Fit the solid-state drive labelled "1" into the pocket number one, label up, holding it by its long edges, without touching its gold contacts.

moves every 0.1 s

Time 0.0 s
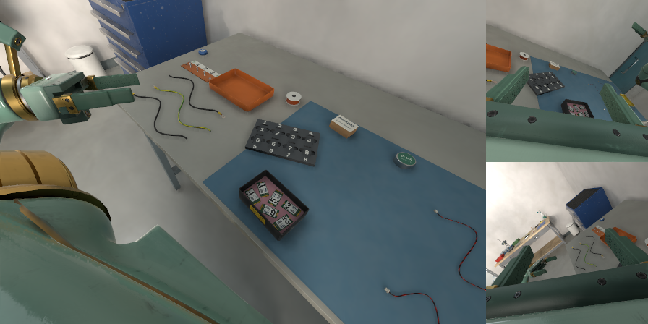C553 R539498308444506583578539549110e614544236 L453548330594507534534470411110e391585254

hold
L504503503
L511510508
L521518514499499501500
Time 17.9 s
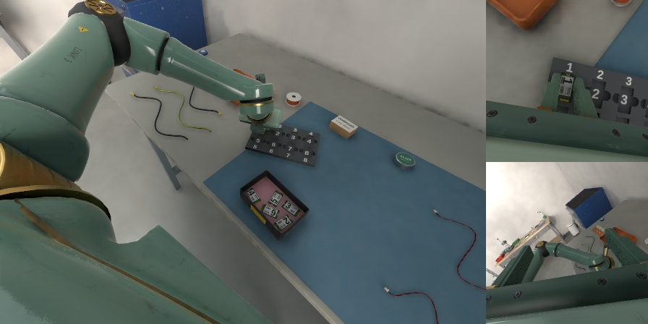C553 R539498309444506583578539549110e614545236 L518609371519583552594499467021e441533344

L500500499505500498500
L500500499503500499500
hold
hold
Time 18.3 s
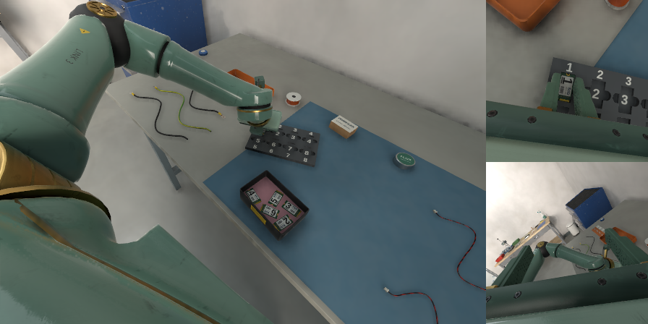C553 R539498309444506583578539549110e614545236 L518609371520581555594499467021e441533344

L500499500500500500510
L500499500500500500505
hold
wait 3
L499498499
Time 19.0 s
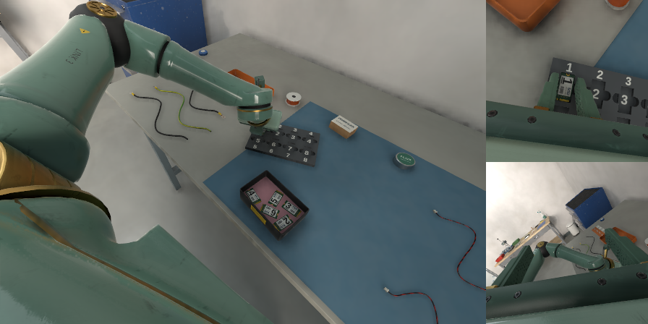C553 R539498309444506583578539549110e614545236 L518609371520581555594499467026e441533344

L499496499
L500495500
L500493500
L500489499e500491500
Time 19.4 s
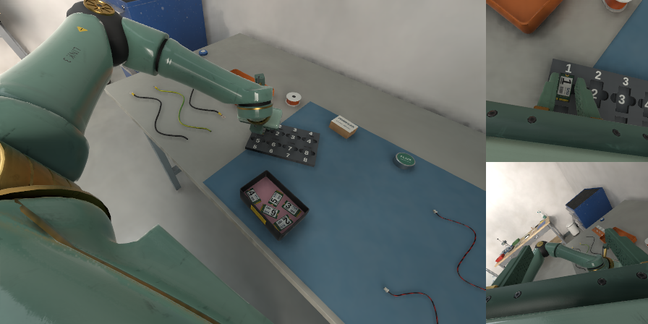C553 R539498309444506583578539549110e614545236 L518607371520581555594499467026e441532344

L500484498500500500515
L499477496
L497470493500500500526
L496468488
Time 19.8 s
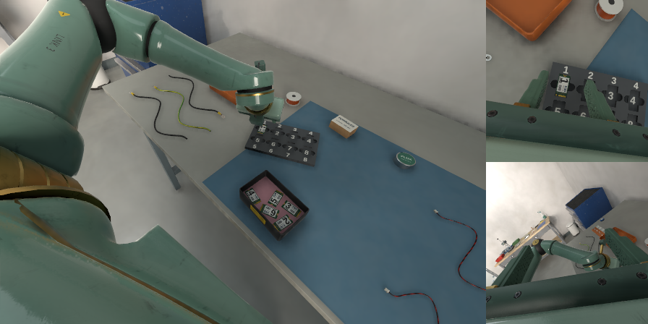C553 R539498308444506583578539550110e614544236 L517597369520581555594499467061e438526343

L496469485500500500519
L496474486
L496481488
L496487490
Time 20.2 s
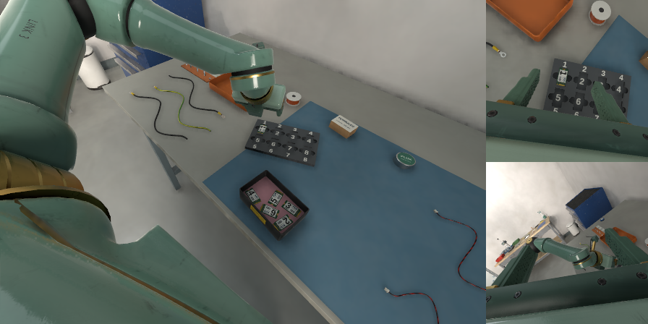C553 R539498308444506583578539550110e614545236 L515587364520581555594499467080e435520341

L497492492
L499496496
hold
hold
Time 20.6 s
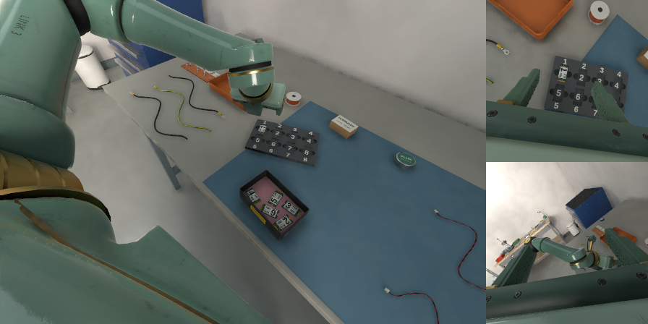C553 R539498308444506583578539550110e614545236 L515584361520581555594500467080e434519341

hold
hold
hold
hold
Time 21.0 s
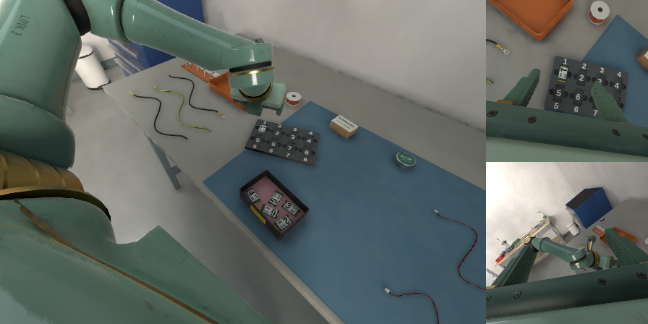C553 R539498308444506583578539549110e614545236 L515584362520581555594500467080e434519341

hold
hold
hold
hold
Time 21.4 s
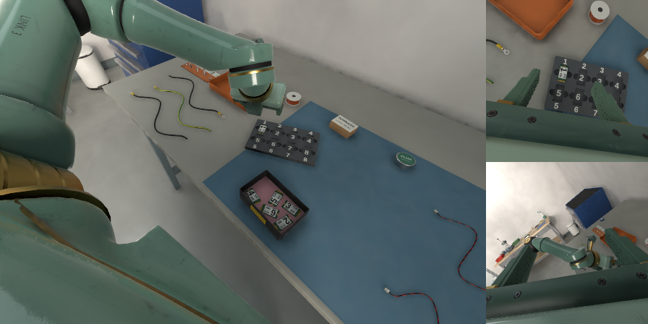C553 R539498308444506583578539549110e614545236 L515584362520581555594500467080e434519341

done
